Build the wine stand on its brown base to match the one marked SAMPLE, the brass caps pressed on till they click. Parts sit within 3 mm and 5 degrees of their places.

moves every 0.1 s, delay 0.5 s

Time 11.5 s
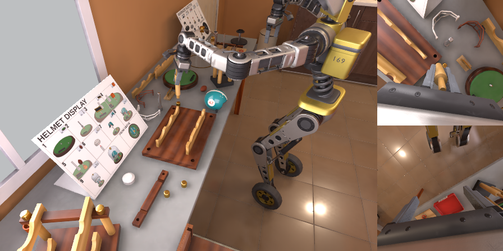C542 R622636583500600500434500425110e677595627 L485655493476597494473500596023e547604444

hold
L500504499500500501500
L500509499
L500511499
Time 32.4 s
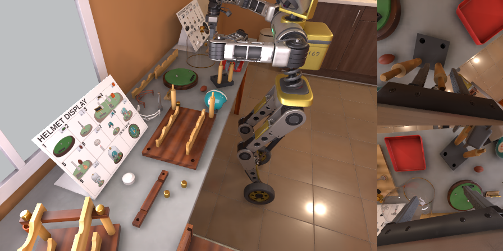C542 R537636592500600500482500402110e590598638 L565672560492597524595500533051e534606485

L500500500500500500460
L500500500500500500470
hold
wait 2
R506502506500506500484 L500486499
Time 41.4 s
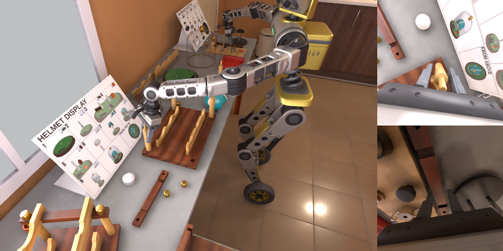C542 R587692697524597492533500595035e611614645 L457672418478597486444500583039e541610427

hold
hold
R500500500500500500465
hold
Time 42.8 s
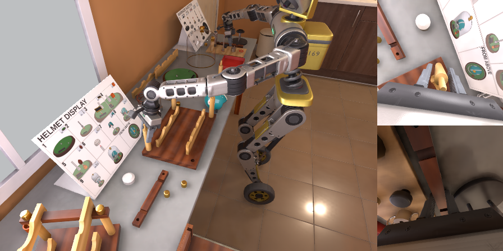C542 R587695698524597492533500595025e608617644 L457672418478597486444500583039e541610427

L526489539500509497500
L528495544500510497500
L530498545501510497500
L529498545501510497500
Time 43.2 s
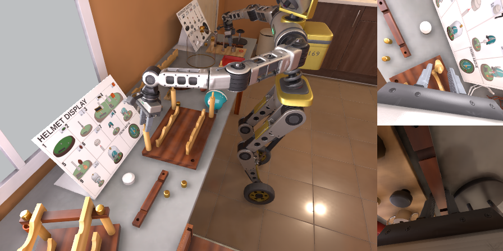C542 R587695698524597492533500595025e608617644 L459656420478597486445499583039e542603423

L529499545501510497500
L529499546500510497503e500495501
L530499546500510497500
L530498545501510496500
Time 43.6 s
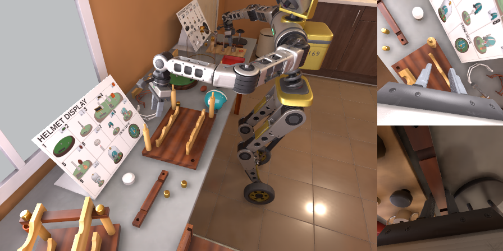C542 R587695698524597492533500595025e608617644 L470651437480597489457502590042e547601416

L529498545501510496500
L529498545501510497500
L529498545500510497500
L529498545500510497503
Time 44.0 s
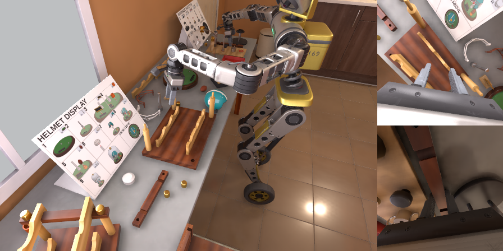C542 R587695698524597492533500595025e608617644 L482650456482598491470503595045e549600415

L529498545500509497500
L529498544501509497503
L529498544501510497500
L529498544500510497500
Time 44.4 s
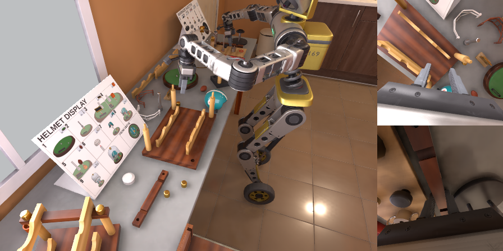C542 R587695698524597492533500595025e608617644 L495649475485599495485503599045e546599418

L529498544500510497500
L529498544501510497500e487495535
L529498544501510497500
L529497544500510498500
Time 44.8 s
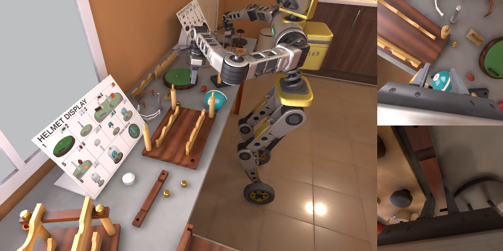C542 R587695698524597492533500595025e608617644 L508648494488599497499503600049e540599427

L529497544500509498500
L529497544501509497500
L529498544501510497500
L529498544501510497500
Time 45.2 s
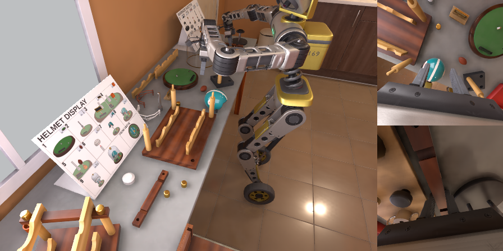C542 R587695698524597492533500595025e608617644 L521647513492600498514503599049e534598440

L529498544500510497500
L527499542500509498500
L520505531501507498500
L512511518501504499500
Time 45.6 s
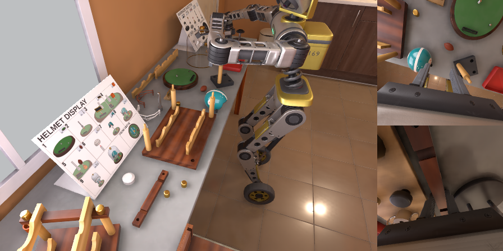C542 R587695698524597492533500595025e608617644 L534646532496600499528502596049e531596458

L505510508
hold
hold
hold
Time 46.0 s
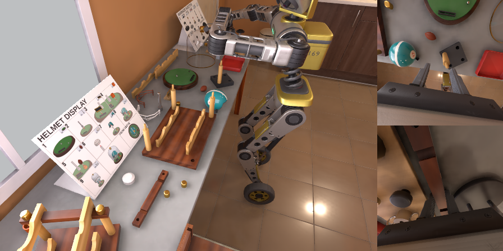C542 R587695698524597492533500595025e608617644 L546646550499600499542501591049e532596478

hold
L501514499500501499500
L501529499
L500537499
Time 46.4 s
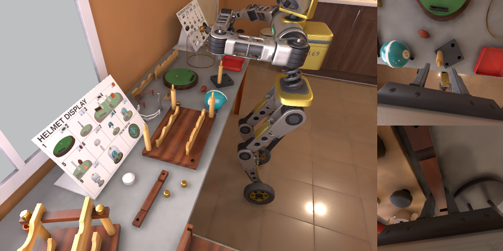C542 R587695698524597492533500595025e608617644 L548649553500600500544500590049e533598483

L500537500
L501533500
L501527500
L500519500
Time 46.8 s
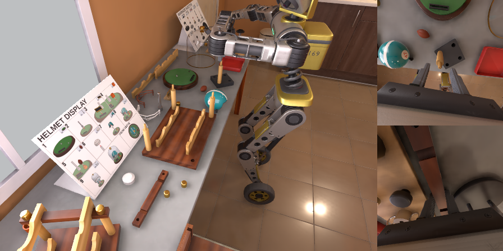C542 R587695698524597492533500595025e608617644 L548653553501600500544500590049e533599483

L500513500
L500506500
L500502500
hold
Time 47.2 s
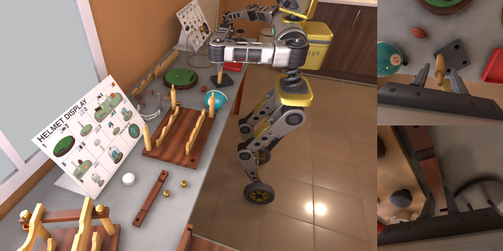C542 R587695698524597492533500595025e608617644 L549668553501600500544500590049e533607483

hold
L500500500500500500460
L500500500500500500460
L500500500500500500462
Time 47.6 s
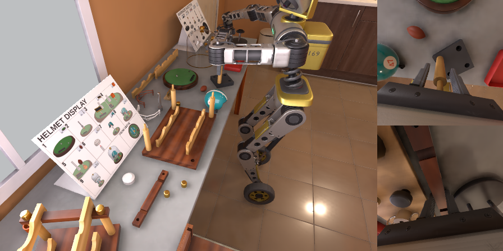C542 R587695698524597492533500595025e608617644 L548672553500600500544500590049e533610483

hold
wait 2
R500485500 L500487500
R500470501 L499474497
R501460501 L492469485
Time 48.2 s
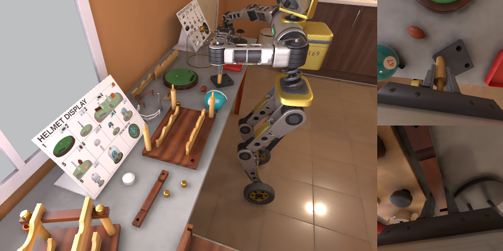C542 R587695698524597492533500595025e608617644 L548672553500600500544500590023e533610483

R500457499 L485471472
R500455499 L479473463
R500456498 L478476459
R501458493 L478477458
R502459486 L478477459
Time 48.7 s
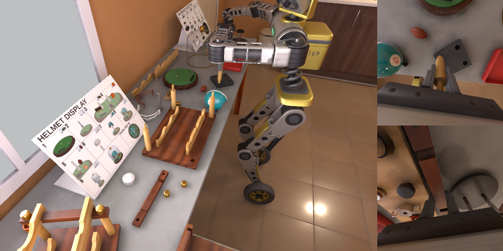C542 R587686698524597492532500595025e612613645 L548665552500600500544500590023e533608482

R504462476 L478478459
R506466467 L478477459
R507472459 L478477458
R507477453 L478478460
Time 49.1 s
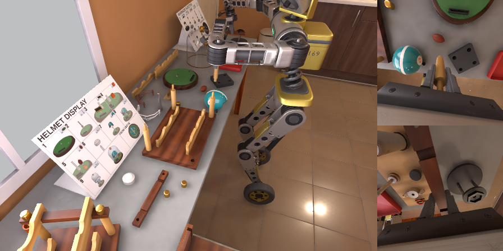C542 R587667697524597492533500595025e619605647 L539654536500600500544500590023e530601466

R506481450 L480480463
R504482450 L483483469
R502484450 L490490482
R499485449
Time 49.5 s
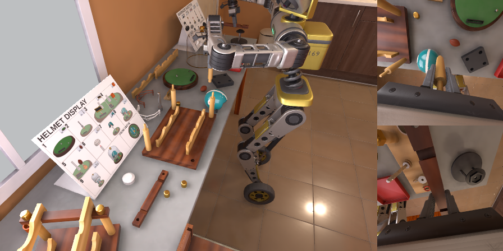C542 R589652686524597493532499595025e632601647 L529644518501600500544499590023e532597448

R496486448
R494487448e499493500 Le500500502
R491489448e492492501
R487492448e484496503
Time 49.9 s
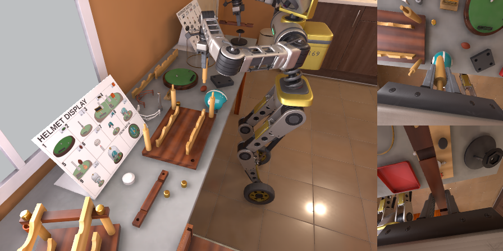C542 R591643665524597493532499595025e644601645 L521636503501600500544500590023e536594435

R483494450
R481496453
R483498462498501500500
R486499473
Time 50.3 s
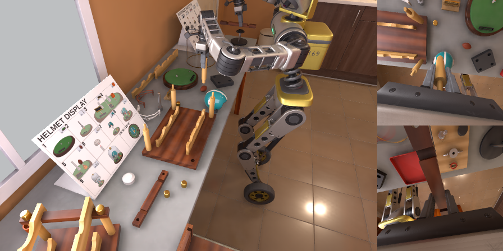C542 R590637643524597493532499595025e647599644 L521636503501600500544500590023e537594434

R488499479498500500500
R489499480
R487499478
R480500469e465501499 Le500500501
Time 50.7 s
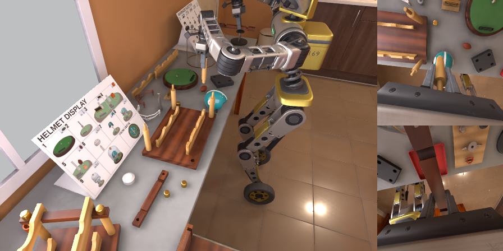C542 R583634623524597493532499595025e638599646 L521636503500600500544500590023e537594434

R474501460e453501496
R470502457e446501491
R469503459e448499488
R473503465e458493487 Le500501500
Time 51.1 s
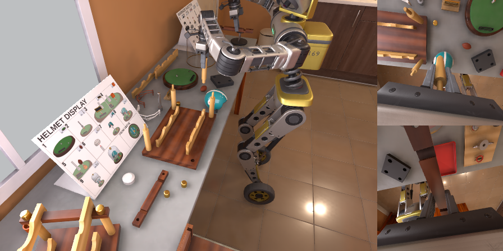C542 R577634614524597491533500594025e628601647 L521636503500600500544500590023e537594434

R479502473e470492489 Le501498498
R489501485
hold
hold
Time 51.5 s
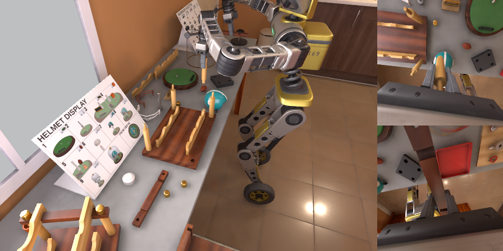C542 R566635597525596491533500595025e609602646 L521636503500600500544500590023e537594434

hold
hold
hold
B501500505
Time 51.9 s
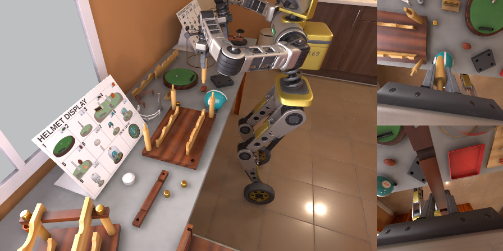C542 R558635587525597491533500594025e596600641 L521636503500600500544500590023e537594434

B505500519
L500500499 B511500537
R498500499 B516501552
B519501560
L500500499 B519501561
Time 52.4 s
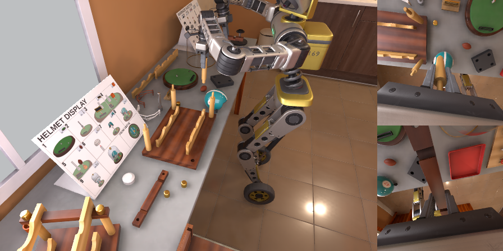C542 R559635588524597491533501594025e596600641 L521636503500600500544500590023e537594434

B516501554
B512501540
B506500522
hold
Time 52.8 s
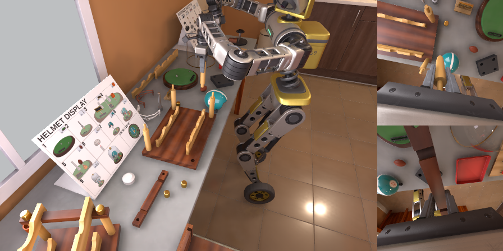C542 R545635579525597494521501598025e580600638 L518636491500600500533500594023e541593426

L500499502
R501499501
hold
R500500500
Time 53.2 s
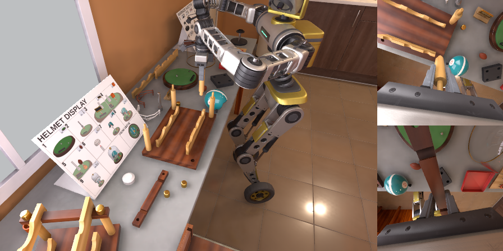C542 R530635567526597498507500600025e554600629 L517636476501600500519500598023e550594414

hold
hold
R496501482500502500500 L509495490
R493503463500503500500e475492476 L519490480
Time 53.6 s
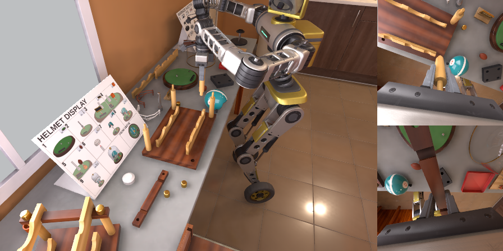C542 R531635568526597498507501600025e552600629 L517636476501600500519500598023e551593414

R491504452501504500500e470489469 L527486471
R489503450500504501500 L531485467
R489504449499504500500 L533484466
R489505448500505500500 L532484467
R490505448500505500500 L525489474
R490504448500505501500 L518495482
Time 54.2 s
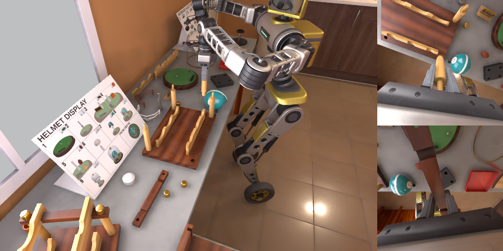C542 R529636560526596497509501600025e547599624 L521634472500600500519500598023e554593409

R489504449499505501500 L509499491
R488504449499504500500 L503500496
R488505449500504500500
R489505448500505501500
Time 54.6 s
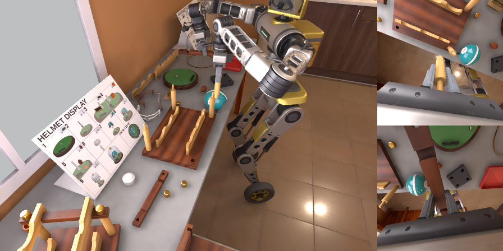C542 R524638538526596496515500599025e534597607 L534627458500600500519500598023e569592397

R489504448500505501500
R489504449499504501500
R489504450499504501500
R490506454500504501500
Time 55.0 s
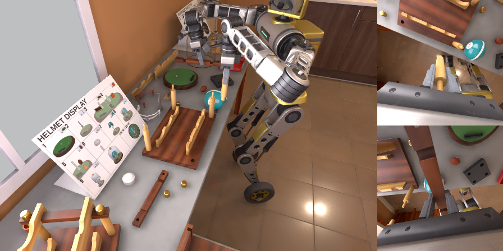C542 R519640516526596494522500598025e526597587 L539626452500600500519500598023e575593394

R493510469500503501500
R496513485
R497509497
R499503500
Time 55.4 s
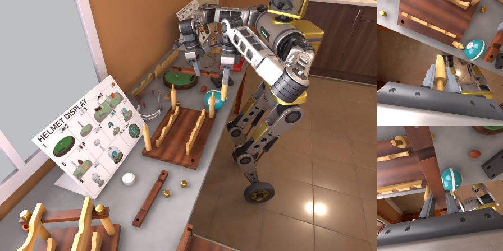C542 R514642493525596493528499596025e525597565 L539626452500600500519500598023e575593394

hold
hold
R501505501
R503510501500501499500
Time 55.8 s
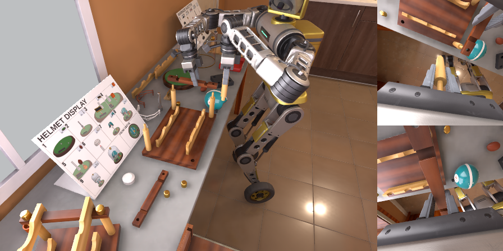C542 R512646479524597492532500595025e528598549 L539626452500600500519500598023e575593394

R503512500
R501511500500500500500
R500509500
R500507500
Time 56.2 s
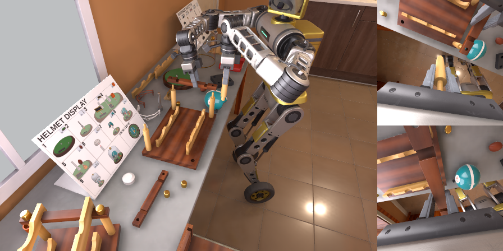C542 R511647479524597492532500595025e528598549 L539626452500600500519500598023e575593394

R500504500
hold
R500500500
hold
